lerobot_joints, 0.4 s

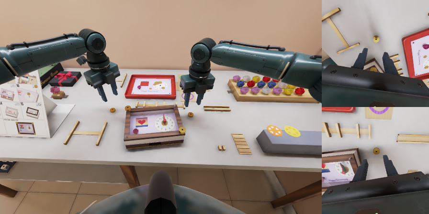R joints 92 28 -94 82 92 -87 -139, 526 -129 85, 0 0 -100, 23 -97 0, 42. L joints 93 36 -93 78 93 -89 95, 548 207 105, 0 0 -100, 79 -61 0, 42. Torso joints 327. Base. Head 0 44. Camera 111 0 459, 72 0 -69, 0 -100 0
{"right_j1.pos": 91.7, "right_j2.pos": 28.2, "right_j3.pos": -94.2, "right_j4.pos": 82.1, "right_j5.pos": 92.0, "right_j6.pos": -86.9, "right_j7.pos": -139.4, "right_grip.pos": 38, "left_j1.pos": 93.4, "left_j2.pos": 35.8, "left_j3.pos": -93.4, "left_j4.pos": 78.1, "left_j5.pos": 93.0, "left_j6.pos": -89.3, "left_j7.pos": 94.7, "left_grip.pos": 38, "t1.pos": 326.8, "forward.pos": 0.0, "left.pos": 0.0, "turn_left.pos": 0.0, "pan.pos": 0.0, "tilt.pos": 44.0}

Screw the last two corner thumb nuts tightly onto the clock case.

{"right_j1.pos": 87.5, "right_j2.pos": 27.8, "right_j3.pos": -95.4, "right_j4.pos": 80.7, "right_j5.pos": 88.5, "right_j6.pos": -83.0, "right_j7.pos": -145.6, "right_grip.pos": 38, "left_j1.pos": 91.4, "left_j2.pos": 36.2, "left_j3.pos": -95.4, "left_j4.pos": 75.7, "left_j5.pos": 92.3, "left_j6.pos": -86.0, "left_j7.pos": 126.7, "left_grip.pos": 38, "t1.pos": 325.9, "forward.pos": 0.0, "left.pos": -0.1, "turn_left.pos": 0.0, "pan.pos": 0.0, "tilt.pos": 44.0}
